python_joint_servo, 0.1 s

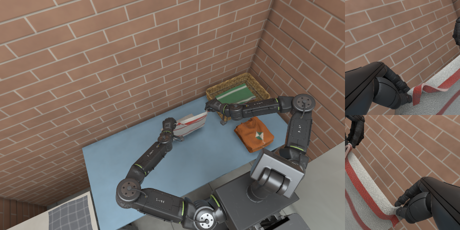R joints 112 50 -116 121 33 -41 81, 562 -100 330, 40 19 -90, 82 36 44, 0, tips 10 35 103, 18 45 106, 1 44 107, -11 39 103, -24 40 92. L joints 119 53 -127 119 26 -26 102, 564 114 330, 32 -42 -85, -86 24 -45, 1, tips 13 -29 105, 18 -44 106, 5 -43 106, -11 -40 104, -23 -40 92. Torso joints 779. Base. Camera 31 290 1328, 50 -16 -85, -41 -91 -7
right.servo_j([1.961, 0.874, -2.019, 2.112, 0.571, -0.724, 1.420])
right.gripper.move(0.000)
right.move_thumb(0.010, 0.035, 0.103)
right.move_index(0.018, 0.045, 0.106)
right.move_middle(0.001, 0.044, 0.107)
right.move_ring(-0.011, 0.039, 0.103)
right.move_little(-0.024, 0.040, 0.092)
left.servo_j([2.074, 0.930, -2.209, 2.073, 0.445, -0.448, 1.774])
left.gripper.move(0.001)
left.move_thumb(0.013, -0.029, 0.105)
left.move_index(0.018, -0.044, 0.106)
left.move_middle(0.005, -0.043, 0.106)
left.move_ring(-0.011, -0.040, 0.104)
left.move_little(-0.023, -0.040, 0.092)
torso.move(0.779)
base.move(0.000, 0.000, 0.000)

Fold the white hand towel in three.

right.servo_j([1.978, 0.879, -2.075, 2.201, 0.643, -0.779, 1.401])
right.move_thumb(0.016, 0.059, 0.092)
right.move_index(0.016, 0.028, 0.099)
right.move_middle(0.004, 0.034, 0.102)
right.move_ring(-0.010, 0.039, 0.102)
left.servo_j([2.074, 0.953, -2.246, 2.165, 0.565, -0.502, 1.693])
left.gripper.move(0.000)
left.move_thumb(0.016, -0.059, 0.091)
left.move_index(0.016, -0.025, 0.097)
left.move_middle(0.004, -0.033, 0.101)
left.move_ring(-0.010, -0.039, 0.102)
left.move_little(-0.023, -0.041, 0.092)
